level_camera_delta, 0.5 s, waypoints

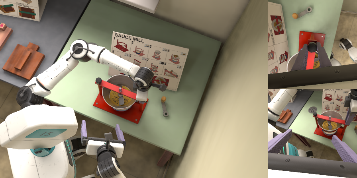R -102 1256 313, -18 67 72, 95 30 -4, 128. L 75 1443 500, 2 100 -1, -14 0 -99, 27. Base. Camera 1651, 2 94 35, 100 -2 0

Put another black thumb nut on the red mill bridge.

R501500501 L500502500502626500495 B500500500
